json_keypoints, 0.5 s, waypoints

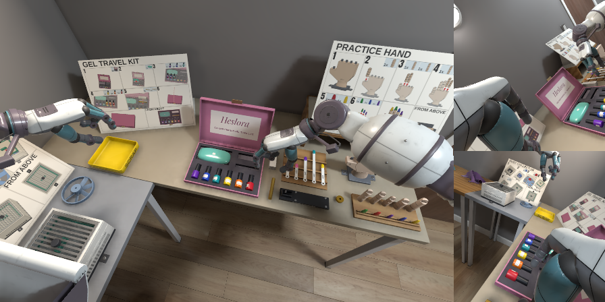R 527 -43 114, -21 6 -98, -3 100 7, 41, tips 22 17 147, 22 103 153, 9 55 93. L 441 457 264, 35 -24 -91, -75 51 -42, 19, tips 21 -30 153, 23 -85 155, 8 -54 93. Base. Head 13 54. Camera 120 16 743, 57 13 -81, 22 -98 0
{"right": {"points": [552.5, -51.0, 231.2, 528.1, -74.0, 111.9, 526.4, -12.8, 116.3], "thumb": [22.3, 17.2, 146.7], "index": [21.5, 103.1, 152.6], "middle": [8.9, 54.8, 92.6]}, "left": {"points": [399.0, 485.3, 373.1, 426.6, 466.4, 256.2, 455.5, 446.6, 272.7], "thumb": [21.0, -30.5, 153.3], "index": [22.8, -85.0, 155.0], "middle": [8.4, -54.0, 92.8]}, "base": [0.0, 0.0, 0.000], "head": [0.224, 0.949]}

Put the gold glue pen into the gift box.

{"right": {"points": [533.5, -75.2, 199.8, 528.7, -83.7, 78.6, 526.1, -45.1, 82.2], "thumb": [23.9, 31.7, 133.3], "index": [25.4, 83.4, 135.1], "middle": [8.9, 54.8, 92.1]}, "left": {"points": [399.9, 484.5, 373.1, 426.6, 466.3, 255.9, 456.0, 446.1, 272.3], "thumb": [21.2, -30.5, 153.3], "index": [22.5, -84.3, 154.9], "middle": [8.9, -54.7, 92.3]}, "base": [-0.7, 0.0, 0.000]}
